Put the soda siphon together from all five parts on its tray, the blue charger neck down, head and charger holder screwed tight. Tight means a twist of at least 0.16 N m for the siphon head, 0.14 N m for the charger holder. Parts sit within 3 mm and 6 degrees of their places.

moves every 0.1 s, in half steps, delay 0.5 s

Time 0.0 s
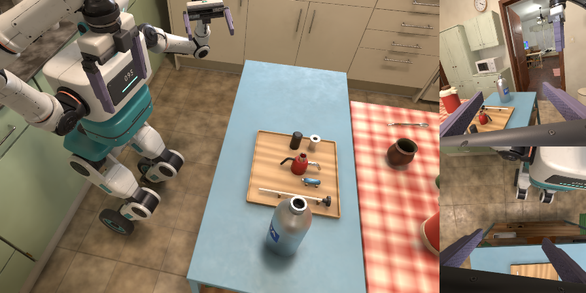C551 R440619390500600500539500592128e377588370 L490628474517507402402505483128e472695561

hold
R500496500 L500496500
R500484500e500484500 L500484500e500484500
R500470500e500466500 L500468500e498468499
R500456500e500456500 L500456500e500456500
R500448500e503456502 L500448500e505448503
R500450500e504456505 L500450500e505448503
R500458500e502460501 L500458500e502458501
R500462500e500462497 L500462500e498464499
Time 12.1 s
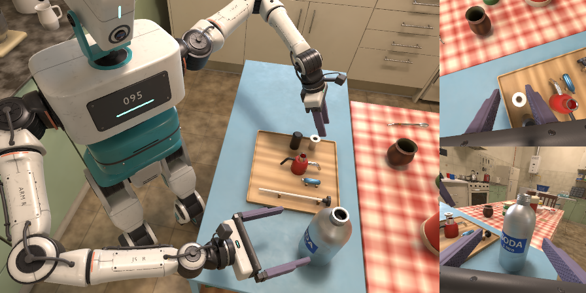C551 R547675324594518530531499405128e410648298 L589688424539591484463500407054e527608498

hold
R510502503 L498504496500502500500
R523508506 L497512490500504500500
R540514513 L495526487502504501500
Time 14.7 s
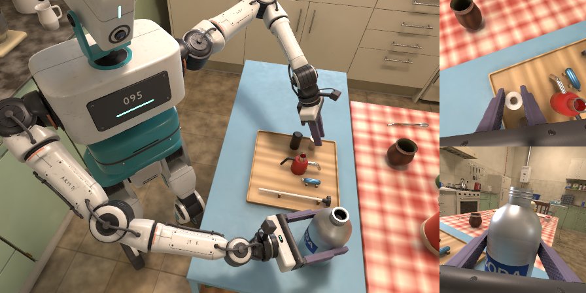C551 R574681329596511526526500403096e437657323 L588700421538591484460500408034e531610495

hold
R502496501
R499494504
R495490511
R492488519
R486488527
R481490533
R482496532501498498500
R486500527
R493504517
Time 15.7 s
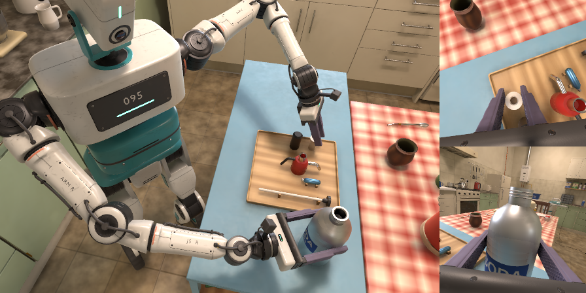C551 R574681330596511526526500403096e436657322 L588700421538591484460500408034e531610495

R496504509
R498502503
R499500502
R500500500
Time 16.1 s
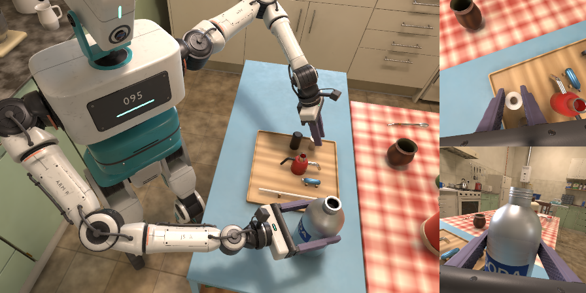C551 R570679336596511526526500403096e431659318 L588700421538591484460500408034e531610495

hold
hold
L500490500
L498478499
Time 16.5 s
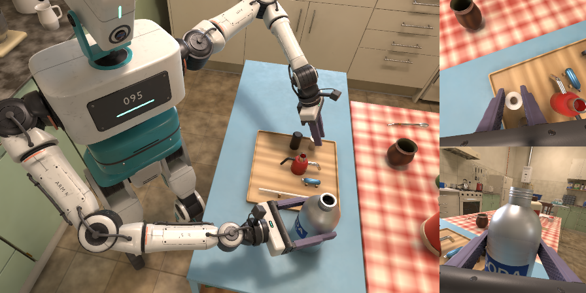C551 R569681338596511527527500404096e430661319 L588700421538591484460500408034e531610495

L496464488500502500500
L490452476500506500500
L486436458500508500500
L480426445500510500500
L475424428502512501500
L471422416502514501500
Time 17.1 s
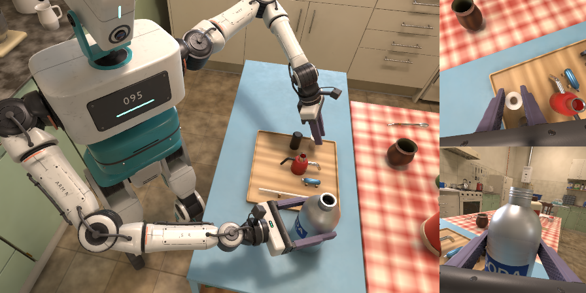C551 R569681338596511527527500404096e430661319 L588698421538591484460500408034e531610495

L469422412502516501500
L469422412499516502500
L469424412499516502500
L469424409500516500500e555526402
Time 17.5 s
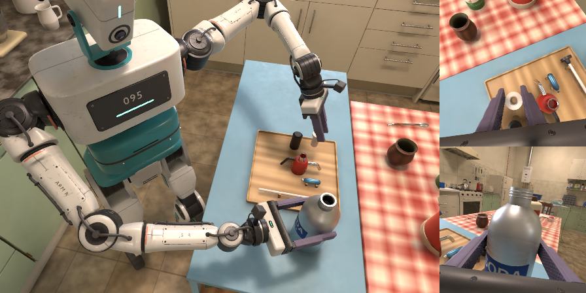C551 R569681338596511527527500404096e430661319 L585684412537591482455500411034e532611494

L469422409500514500500e548512390
L467422411500514500500
L469428409498516499500
Re500500500 L468434406498516499500e517472397
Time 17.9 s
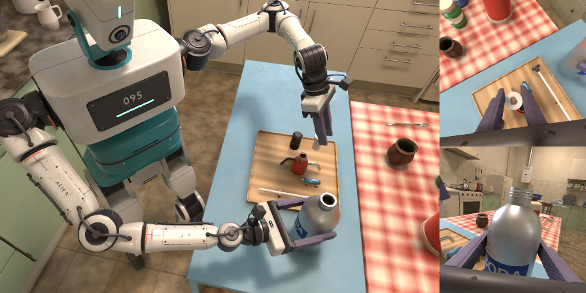C551 R569681338596511527527500404096e430661319 L578667394534591478445500416034e543619482

L466446405498516499500e507454410
L465460407498514499500e501456420
L471478416498512499500
L476490429498512499500
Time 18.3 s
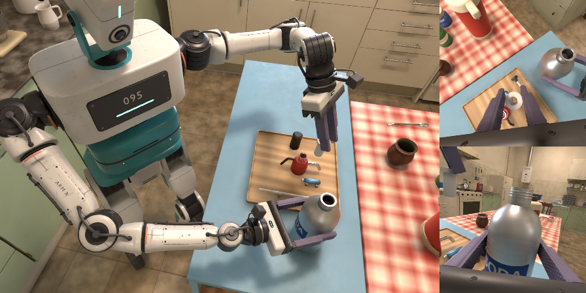C551 R569681338596511527527500404096e430661319 L571650374531592474436500423034e554622458

L481498447498508499500
L487500466498504499500
L494500484
L499500494
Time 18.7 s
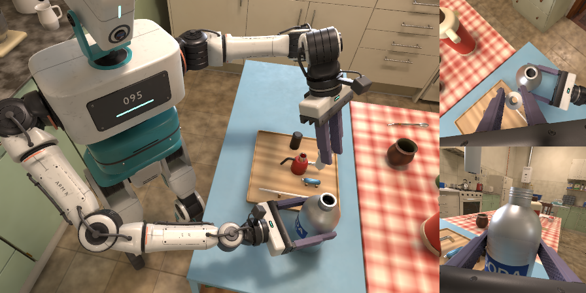C551 R569681338596511527527500404096e430661319 L564638353528591471427500431034e557614437

hold
hold
L506502495
L513502485500502500500
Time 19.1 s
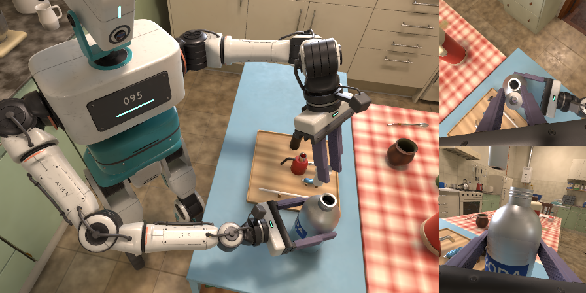C551 R569681338596511527527500404096e430661319 L560637341527591469423501436034e555613426

L521504473
L525508468500502497500
L521516473
L514524483
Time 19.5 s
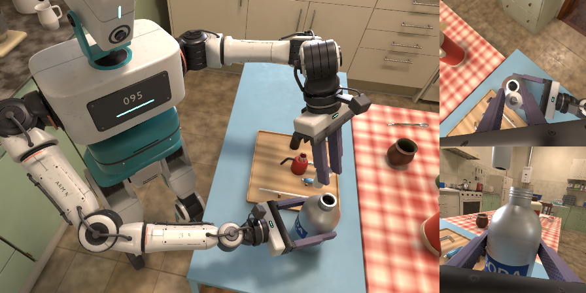C551 R569681338596511527527500404096e430661319 L560637340527591468423500436034e555613426

L506532492
L501540498
L500544500
L500542500
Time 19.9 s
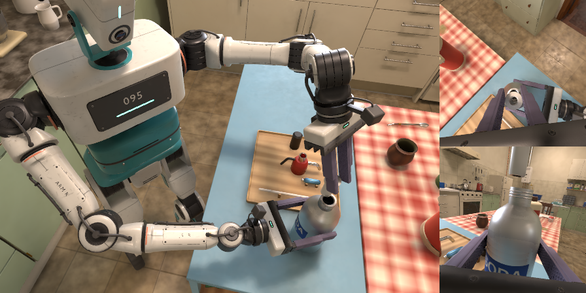C551 R569681338596511527527500404096e430661319 L565638335527591468422501437034e555613422

L500536500
L499528502
L500518500
L500512500500500503500
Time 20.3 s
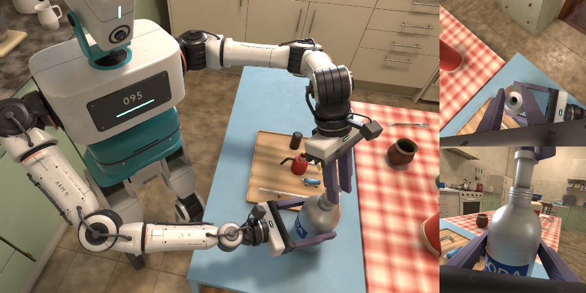C551 R569681338596511527527500404096e430661319 L566646333527591468422501437034e555616422

hold
hold
L500502500500500500518
hold
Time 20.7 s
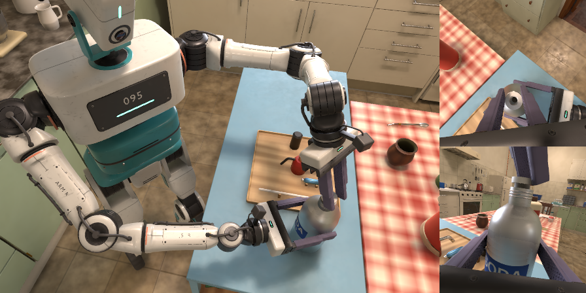C551 R569681338596511527527500404096e430661319 L566653333528591468422501437034e556620424

hold
hold
hold
L500498500
hold
